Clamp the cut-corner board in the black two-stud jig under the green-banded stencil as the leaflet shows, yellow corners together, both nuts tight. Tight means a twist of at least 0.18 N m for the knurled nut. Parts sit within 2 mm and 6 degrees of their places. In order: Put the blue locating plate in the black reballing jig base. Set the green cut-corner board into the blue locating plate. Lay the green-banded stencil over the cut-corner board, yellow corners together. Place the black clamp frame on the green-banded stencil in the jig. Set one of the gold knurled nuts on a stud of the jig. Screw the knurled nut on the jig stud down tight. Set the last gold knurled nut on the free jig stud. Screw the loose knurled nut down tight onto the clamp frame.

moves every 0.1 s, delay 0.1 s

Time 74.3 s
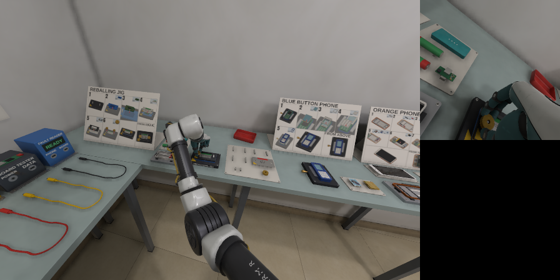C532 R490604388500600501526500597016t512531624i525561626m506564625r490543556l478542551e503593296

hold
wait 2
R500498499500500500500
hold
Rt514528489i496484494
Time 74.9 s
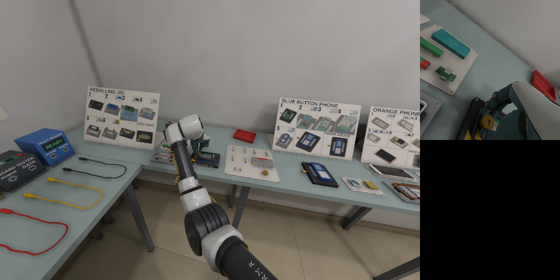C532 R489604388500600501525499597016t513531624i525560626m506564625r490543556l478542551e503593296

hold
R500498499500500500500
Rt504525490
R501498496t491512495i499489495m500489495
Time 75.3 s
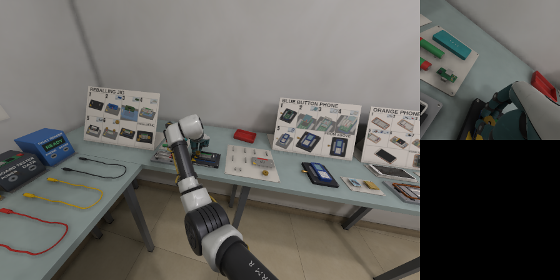C532 R489604388499600501525499597000t528545620i523558625m506562625r490543556l478542551e503593296

Rt490504498
Rt490506497i498489496m500488496
Rt492504498i498491497m500489496
Rt490493502i499499500m500496498r500499502l500499501
Rt488478505i500510501m500505500r500498506l501499504
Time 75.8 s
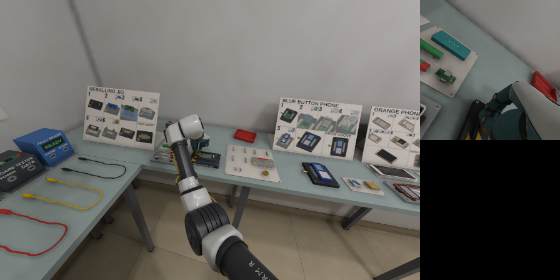C532 R489604388499600502525499597000t529551617i523556625m506560625r490543556l478542551e503593295

Rt490470506i500516502m500510501r500498509l501497506
Rt489466507i500515502m500510501r500498507l501498506
Rt487467507i500507501r500499505l500499504
Rt490486502m500501500
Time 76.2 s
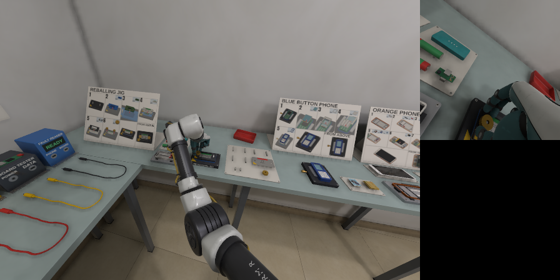C532 R489604388499600501525499597037t518519624i523572627m506571625r490540565l479539558e502594296

Rt496501500i501499499l500500501
R498496499t500508500
R499489498499501499500i500499499
R500483498
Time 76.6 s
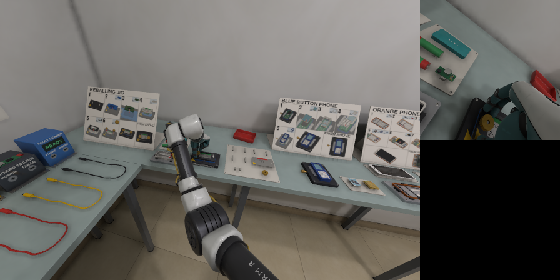C532 R489604388500600501525499597035t514520624i524571626m506570625r490540566l478539559e503593296

R500481498t501502500i500499500
R499485498
R499490499
Rt500501500
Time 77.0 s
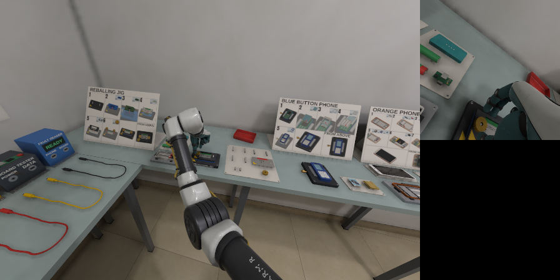C532 R489598388500600500526500597032t515523624i524570626m506570625r490540566l479539559e502590298

hold
hold
R507493496
R517489493
R531490489
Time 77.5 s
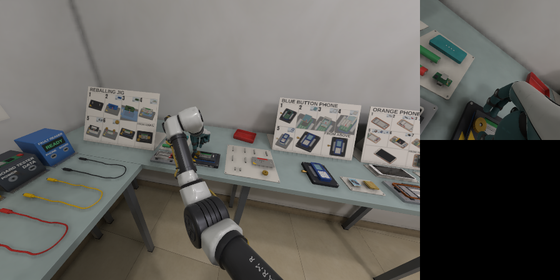C532 R490597388500600500526500597031t515524624i524570626m506570625r490540566l479539559e502589298

R542496486
R549499485500499500500
R552500484500497500500
R552500483500496500500
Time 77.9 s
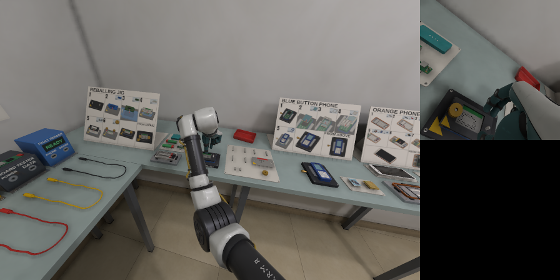C532 R505595383500600500525500597031t515524624i524570626m506570625r490540566l479539559e509596298

R553500483499495500500
R553500483499495500500
R554500483500494500500
R553501482500494499500
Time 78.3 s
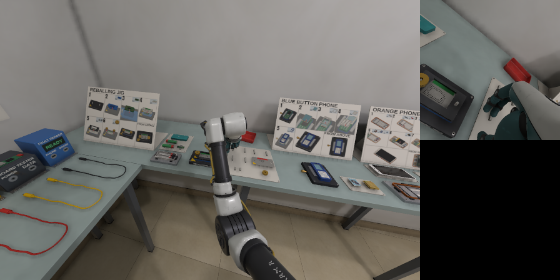C532 R525596377500600500519500598031t515524624i524570626m506570625r490540566l479539559e525605299

R552500483500494499500
R553500484500495500500
R553500484500496500500
R550502484500496500500
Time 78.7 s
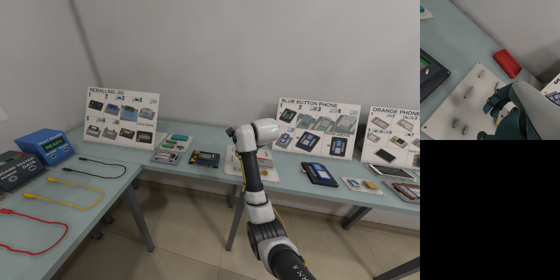C532 R546597371500600501511499599031t515524624i524570626m506570625r490540566l479539559e550610297

R545504485500497500500
R535509488
R524513491499499501500
R513516494
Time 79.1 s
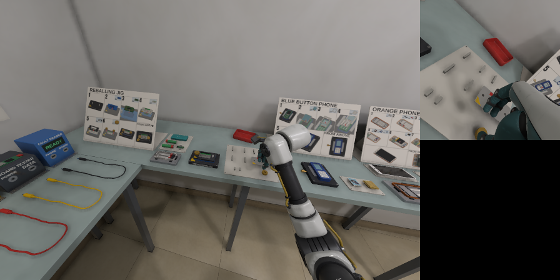C532 R564599366501600501508499600031t515524624i524570626m506570625r490540566l479539559e581607288

R505513497
R500508499
hold
hold
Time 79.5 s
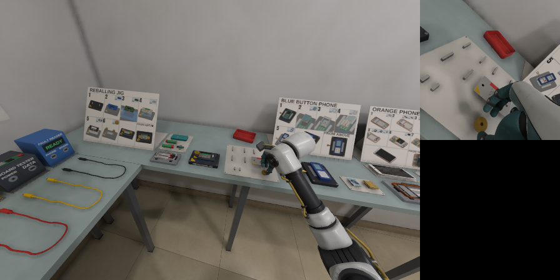C532 R567605365500600500507500600031t515524624i524570626m506570625r490540566l479539559e590606281

hold
hold
R499500499
R499502499
R499504498
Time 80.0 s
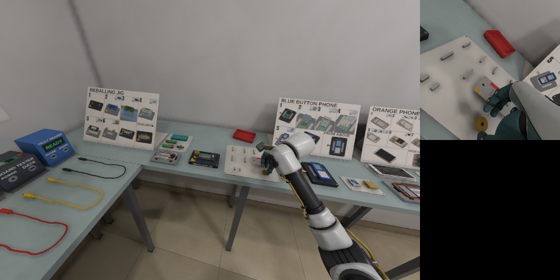C532 R568606365500600500507500600031t515524624i524570626m506570625r490540566l479539559e591606281

R499504498
R499503498
R498503499
R498504499
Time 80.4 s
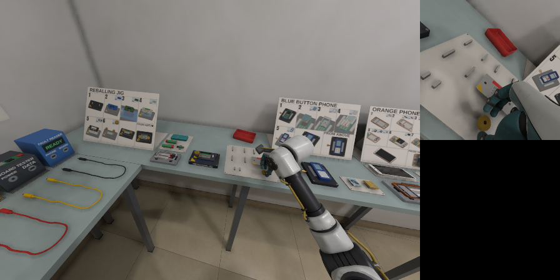C532 R567608364500600500507500600031t515524624i524570626m506570625r490540566l479539559e591607280

R499504499
R500504499
R500503499
R499502499
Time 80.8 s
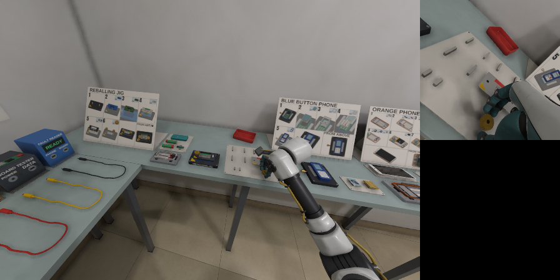C532 R567610365500600500507500600031t515524624i524570626m506570625r490540566l479539559e591608279

R499498499
hold
hold
hold
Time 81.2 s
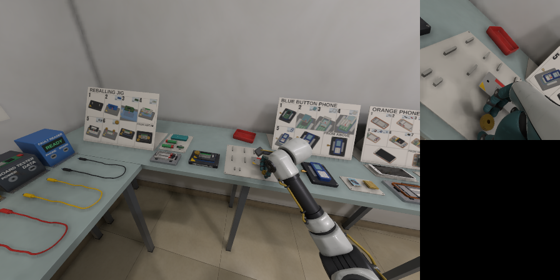C532 R567610365500600500507500600031t515524624i524570626m506570625r490540566l479539559e591608279

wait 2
Rt500502500i500497500m500498500
Rt500510500i500494500m500490500
Rt500510500m500490500
Rt500504500i500494500m500495500
Rt500501499i500498499m500498499
Rt501508498i499496499m500495498r500500499
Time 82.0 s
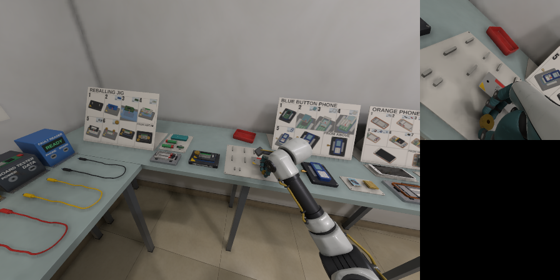C532 R567610365500600500507500600021t515529625i524564626m506564626r490540566l479539559e591608279

Rt501516496i499494498m500492497r500500497l501500497
Rt502519494i499493498m499491496
Rr500500497
Ri499492497m499490496r500500497l501500498
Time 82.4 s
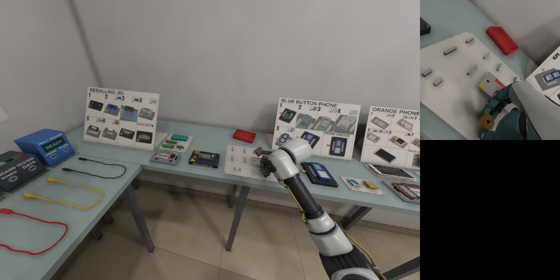C532 R567610365500600500507500600018t515530624i524563625m506563626r490540564l479539557e591608279

Rt500517495i499491497l500500498
Rr500500497l500500498
Rr500500497l500500498
hold
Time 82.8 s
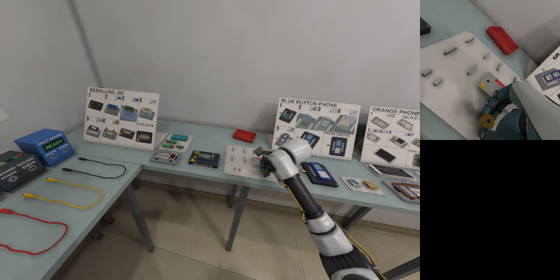C532 R567610365500600500507500600018t516530624i524563625m506563625r491540560l479539554e591608279

R499495498i498492498r500501497l500501498
R499488498
R498478499
R493468501r499501499l500501499
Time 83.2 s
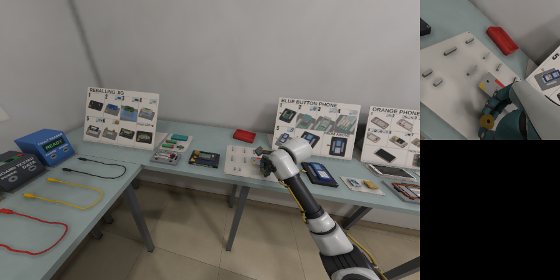C532 R567609364500600500507500600018t516530624i524563625m506563625r491541557l479540552e591607279

R485465504501501500500
R472472509501504500500
R462481512500507500500t499517495r500502499l500501499
R452490515499510499500
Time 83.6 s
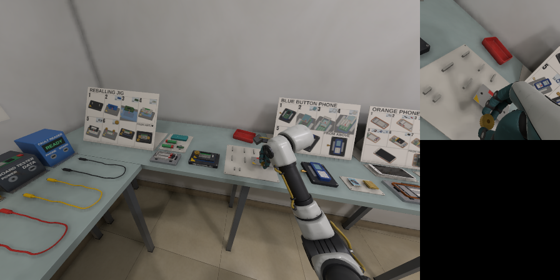C532 R562598366499600501509499600018t516530624i524563625m506563625r490541557l478541551e578607290

R448494516500513499500
R446498516500515499500
R446498516500516499500
R446499516500516499500
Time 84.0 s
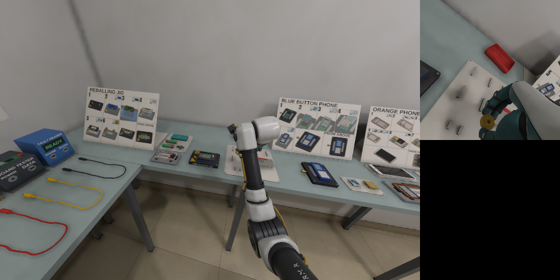C532 R541595373499600500528500596018t514530624i524563625m506563625r490543556l478542550e535607300

R446498516500515499500
R449499515500513500500
R452499515501511500500
R459502512501507500500
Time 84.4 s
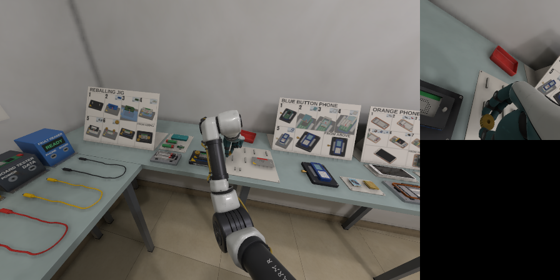C532 R523595379500600499544501590018t514530624i524563625m506563625r490543556l478542550e519601300

R467505509
R479508506500501500500
R489510503
R496507500
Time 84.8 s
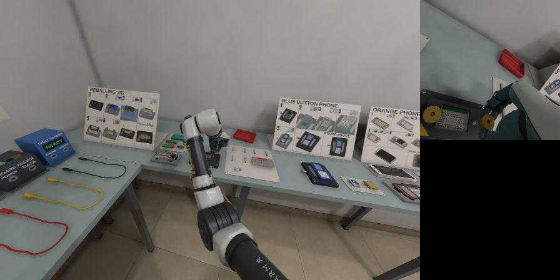C532 R510598384500600500550500587018t514530624i524563625m506563625r490543556l478542550e510596299

hold
R499498499501500500500
hold
hold
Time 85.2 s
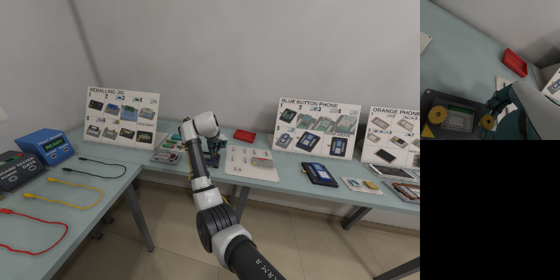C532 R509600384500600500550500587018t514530624i524563625m506563625r490543556l478542550e509596298

R500499499
R500500500
R499501500
R499502499
R499503499
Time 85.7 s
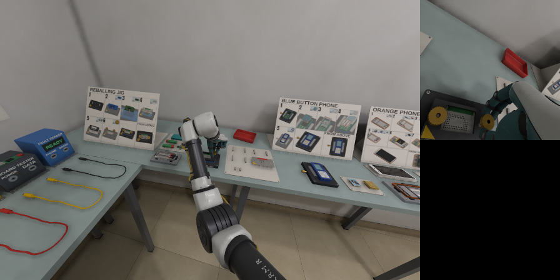C532 R509601385500600500550500587018t514530624i524563625m506563625r490543556l478542550e509597298

R500503499
R500502499
R500502498
R499501498
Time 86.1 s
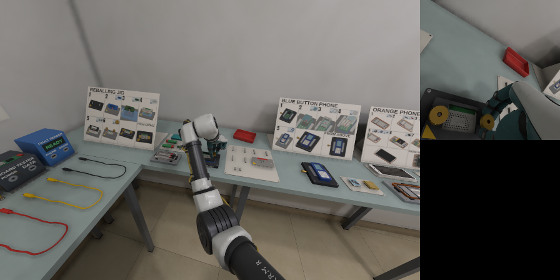C532 R509602385500600500550500587018t514530624i524563625m506563625r490543556l478542550e510598298

R499500499
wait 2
Rt500510497i499496498m500495498
Rt500501500i500499500m500499500
Rt500498500i500502500m500502500
Rt500496500i500504500m500504500
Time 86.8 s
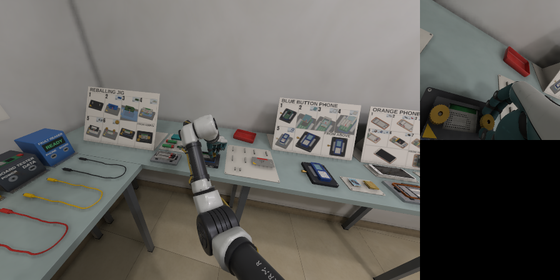C532 R509603385500600500550500587019t514529624i524563625m506563626r490543556l478542550e510598297

Ri500504500
hold
Rm500501500r500499502l500499501
Rr500498506l501498505
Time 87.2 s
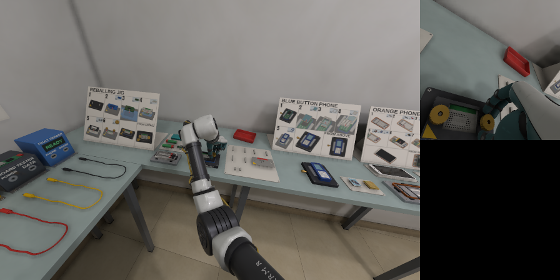C532 R509603385500600500550500587027t514525624i524567625m506567626r490543556l478542550e510598297

R495498501t501500500m501501500r500499505l500498504
R485497506r500499503l501499506
R480496504500498500500r500498504
R486497492500495500500l501500504
